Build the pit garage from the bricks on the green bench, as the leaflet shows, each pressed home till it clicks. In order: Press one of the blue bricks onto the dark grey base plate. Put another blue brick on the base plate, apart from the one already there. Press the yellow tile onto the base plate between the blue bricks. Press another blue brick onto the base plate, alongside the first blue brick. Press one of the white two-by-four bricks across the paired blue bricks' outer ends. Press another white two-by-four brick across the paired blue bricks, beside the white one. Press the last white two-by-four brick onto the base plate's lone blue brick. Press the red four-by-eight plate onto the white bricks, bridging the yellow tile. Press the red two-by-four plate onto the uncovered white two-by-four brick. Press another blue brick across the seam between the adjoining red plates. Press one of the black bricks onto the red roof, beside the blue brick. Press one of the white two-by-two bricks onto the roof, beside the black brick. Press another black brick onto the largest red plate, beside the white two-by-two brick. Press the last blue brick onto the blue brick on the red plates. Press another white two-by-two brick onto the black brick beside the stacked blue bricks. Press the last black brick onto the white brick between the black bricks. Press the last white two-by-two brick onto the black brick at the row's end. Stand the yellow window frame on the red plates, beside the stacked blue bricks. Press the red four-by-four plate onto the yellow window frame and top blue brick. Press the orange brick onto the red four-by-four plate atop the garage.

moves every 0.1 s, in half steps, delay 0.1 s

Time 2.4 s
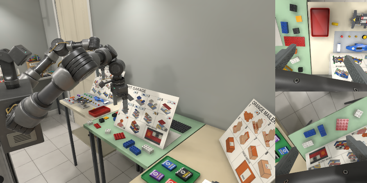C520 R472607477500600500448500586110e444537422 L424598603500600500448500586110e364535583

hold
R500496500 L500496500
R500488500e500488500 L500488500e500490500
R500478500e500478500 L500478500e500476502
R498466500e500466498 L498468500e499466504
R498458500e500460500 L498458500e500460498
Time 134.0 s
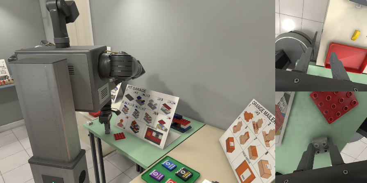C520 R445665517500600500491500400030e493571544 L390644583500600500574500567041e342537578

R500470500
R500442500500502500500
R503412503500504500500e492406520
R508394508500506500500e488368517
R516382515498508499500e508360506
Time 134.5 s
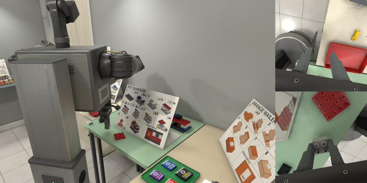C520 R446650518500600501489501401030e492552548 L390644583500600500574500567041e342537578

R523380521498510499500e535370492
R534382531498510500500e562374477
R546390538498510500500
R558396544500512500500
R568402546500514500500
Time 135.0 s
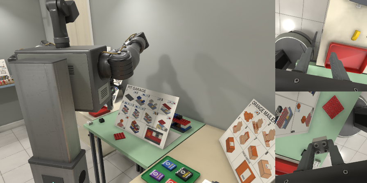C520 R454620526500600500480500402030e508520541 L390644583500600500574500567041e342537578

R581412540500514500500
R597422535500514500500
R608434522500514500500
R615444510500516500500e602468402
R620454494500516498500e590464394
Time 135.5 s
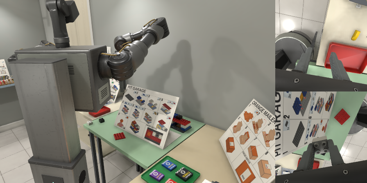C520 R479599534499600500467500405030e537507518 L390644583500600500574500567041e342537578

R618462485500516498500e581472390
R617470474500516498500e579490389
R620480468500516498500e570498387
R623494465500518498500e565512390
R623506465500520500500e558534398
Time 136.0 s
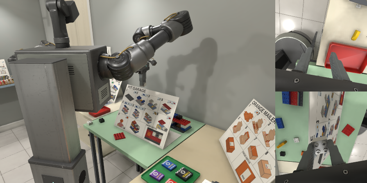C520 R511591529500600500454500411030e558505488 L390644583500600500574500567041e342537578

R623520479500518498500e551548418
R622532494500518498500e537552440
R618546505500518498500e529552456
R615558508500516498500
R605572508499514496500
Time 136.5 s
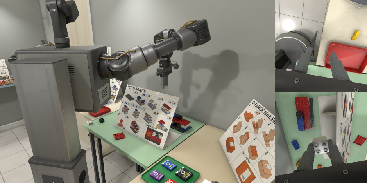C520 R542599525498600500439499420030e569519471 L390644583500600500574500567041e342537578

R596584508501516496500
R584598507501514496500
R571608506501512498500
R555616506501512498500e508566515
R540618505501510498500e506576517
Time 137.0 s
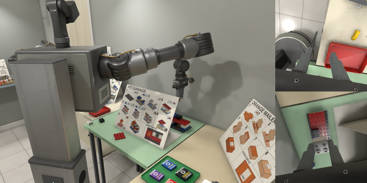C520 R564623527499600499430499429030e572533472 L390644583500600500574500567041e342537578

R523602503501508498500e503568514
R511578502501506498500e501550512
R504550501e502532508
R500526500
R498512500
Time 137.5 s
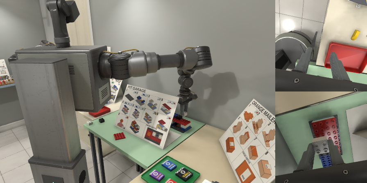C520 R569644527500600500426500433030e572545475 L391644583500600500574500567041e342537578

hold
hold
hold
R498506500
R498514500
R499524502
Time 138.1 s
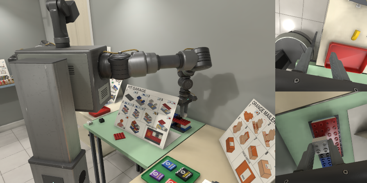C520 R569646528500600500426500432030e572546475 L390644583500600500574500567041e342537578

R499530502
R500524500
R498516500
R498512500
R498518500
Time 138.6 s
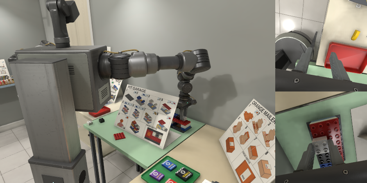C520 R569651528500600500426500432030e571548477 L390643583500600500574500567041e342537578

hold
hold
R500508500
R500502500
hold
